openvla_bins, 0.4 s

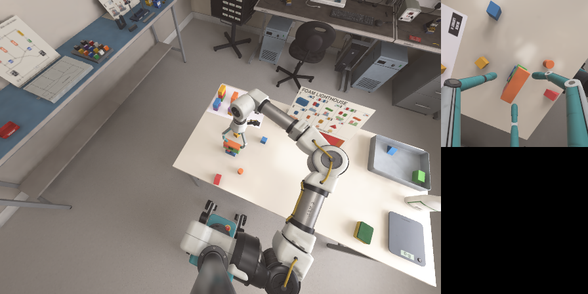R 88 -39 902, 1 42 91, -45 81 -37, 87, tips 0 -50 200, 43 25 200, -43 25 199. Camera 987, 0 -42 -91

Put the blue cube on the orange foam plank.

188 116 159 128 128 130 128 128 128 128 128 128 128 128 128 128
